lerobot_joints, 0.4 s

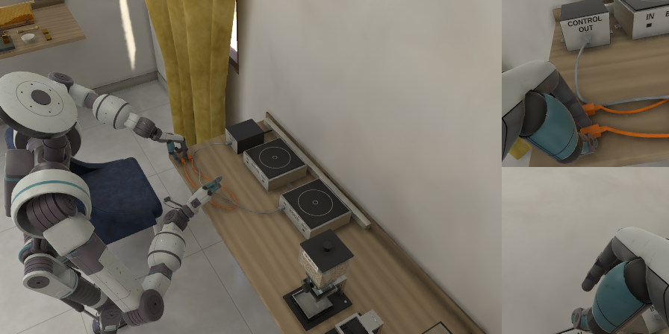R joints 43 29 -68 105 -89 -59 153, 656 64 115, 81 58 -5, 40 -48 78, 16, tips 22 33 153, 23 83 155, 8 54 93. L joints 18 79 -28 125 28 -43 89, 559 368 21, 14 -35 -93, -94 -35 -1, 0, tips 22 -43 153, 24 -72 155, 9 -54 91. Torso joints 507. Base. Camera 328 -1290 1561, 24 67 -70, 94 -34 0
{"right_j1.pos": 43.2, "right_j2.pos": 28.9, "right_j3.pos": -67.9, "right_j4.pos": 104.8, "right_j5.pos": -88.5, "right_j6.pos": -59.3, "right_j7.pos": 153.3, "right_grip.pos": 13, "right_thumb_x.pos": 21.6, "right_thumb_y.pos": 32.5, "right_thumb_z.pos": 153.0, "right_index_x.pos": 22.9, "right_index_y.pos": 83.2, "right_index_z.pos": 155.0, "right_middle_x.pos": 8.5, "right_middle_y.pos": 54.3, "right_middle_z.pos": 92.6, "left_j1.pos": 18.5, "left_j2.pos": 78.9, "left_j3.pos": -28.2, "left_j4.pos": 125.1, "left_j5.pos": 27.6, "left_j6.pos": -43.0, "left_j7.pos": 89.2, "left_grip.pos": 0, "left_thumb_x.pos": 21.6, "left_thumb_y.pos": -42.9, "left_thumb_z.pos": 153.1, "left_index_x.pos": 24.1, "left_index_y.pos": -72.0, "left_index_z.pos": 155.1, "left_middle_x.pos": 8.6, "left_middle_y.pos": -54.3, "left_middle_z.pos": 90.9, "t1.pos": 506.9, "forward.pos": 0.0, "left.pos": 0.0, "turn_left.pos": 0.0}

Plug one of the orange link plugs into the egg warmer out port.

{"right_j1.pos": 43.4, "right_j2.pos": 29.0, "right_j3.pos": -68.2, "right_j4.pos": 104.6, "right_j5.pos": -89.2, "right_j6.pos": -59.2, "right_j7.pos": 153.8, "right_grip.pos": 13, "right_thumb_x.pos": 21.8, "right_thumb_y.pos": 32.6, "right_thumb_z.pos": 153.0, "right_index_x.pos": 22.8, "right_index_y.pos": 83.0, "right_index_z.pos": 155.0, "right_middle_x.pos": 8.4, "right_middle_y.pos": 54.3, "right_middle_z.pos": 92.8, "left_j1.pos": 18.8, "left_j2.pos": 79.1, "left_j3.pos": -28.3, "left_j4.pos": 125.2, "left_j5.pos": 28.2, "left_j6.pos": -42.9, "left_j7.pos": 88.5, "left_grip.pos": 0, "left_thumb_x.pos": 22.4, "left_thumb_y.pos": -52.8, "left_thumb_z.pos": 150.6, "left_index_x.pos": 25.3, "left_index_y.pos": -61.9, "left_index_z.pos": 151.9, "left_middle_x.pos": 8.6, "left_middle_y.pos": -53.8, "left_middle_z.pos": 84.6, "t1.pos": 506.9, "forward.pos": 0.1, "left.pos": 0.0, "turn_left.pos": 0.0}
